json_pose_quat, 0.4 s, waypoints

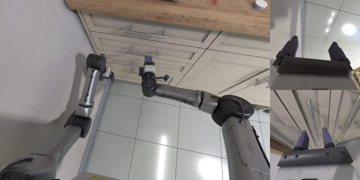R 602 15 665, 96 17 -21, -21 0 -98, 42. L 511 265 549, 0 0 -100, 0 -100 0, 94. Base. Camera 215 11 1213, 36 7 -93, 19 -98 0
{"right": {"position": [0.602, 0.015, 0.665], "rotation": [0.489, -0.587, 0.510, -0.395], "gripper": 0.042}, "left": {"position": [0.511, 0.265, 0.549], "rotation": [0.000, -1.000, 0.000, 0.000], "gripper": 0.094}, "base": [0.000, 0.000, 0.000]}

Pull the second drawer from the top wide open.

{"right": {"position": [0.670, 0.027, 0.651], "gripper": 0.002}}
